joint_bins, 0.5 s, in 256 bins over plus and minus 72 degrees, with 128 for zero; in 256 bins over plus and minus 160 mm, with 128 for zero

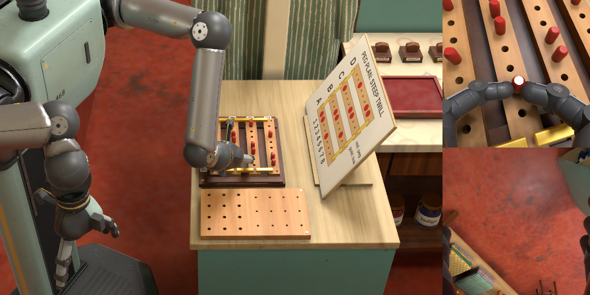R joints 158 59 -144 119 -85 30 45, 421 -383 282, 0 0 -100, 0 100 0, 126, tips 0 -75 145, 23 74 147, 0 74 147, -23 74 147. L joints 102 -7 -147 93 -80 19 5, 450 251 26, -11 74 -66, 99 16 1, 6, tips 0 14 129, 23 -95 136, 0 -10 131, -23 -95 135. Torso joints 774. Base. Camera 1007 -999 1300, -32 67 -67, 90 44 1

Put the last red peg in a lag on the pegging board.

128 128 128 128 128 128 128 255 128 128 128 128 128 128 128 128 128 128 128 128 128 128 128 128 128 128 128 15 128 129 129 128 130 130 128 125 129 128 128 128 128 128 128 128
